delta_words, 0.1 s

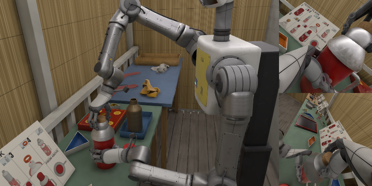R -200 544 922, -2 100 1, -69 0 -73, 54, tips 13 15 134, 27 86 135, 6 86 135, -11 43 67. L -204 682 920, -42 31 85, 90 -1 44, 102, tips 9 11 132, 25 -112 135, 7 -103 136, -10 -104 132. Base. Camera 773, -2 39 92, 100 4 0

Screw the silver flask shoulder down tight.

R near 1 cw 10 close 15t503536491i498480497m500482496r500500497 L right 0 tipaway 0 close 15t491470501i499522504m499513499r500507501 B500500500
